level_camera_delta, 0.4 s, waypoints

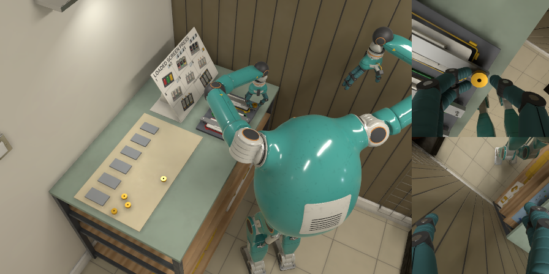R 666 1109 1167, 0 100 0, -97 0 -23, 126, tips 0 -75 146, 12 74 147, -12 74 147. L 257 1401 1313, 0 100 1, 100 0 -3, 27, tips 0 23 145, 12 -21 147, -12 -21 146. Base. Camera 2262, 0 79 62, 100 0 0

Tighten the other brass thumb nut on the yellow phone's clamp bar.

R500500500500500500500 L499500501500393499501t500499500i500500500m500500500 B500500500
